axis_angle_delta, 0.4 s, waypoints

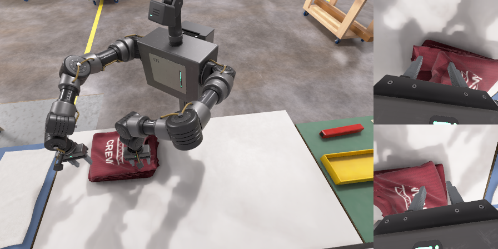R 663 -121 158, -3 5 -100, 70 -71 -5, 51. L 504 84 122, 3 -4 -100, 67 -74 5, 64. Base. Camera 718 523 956, -50 -36 -79, -56 83 -3

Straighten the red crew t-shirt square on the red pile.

right position: 0.6 1.4 -5.2; rotation: 0.57 0.32 0.76 4.4; gripper: 4.8
left position: 0.0 0.0 0.0
base: 0.0 0.0 0.0
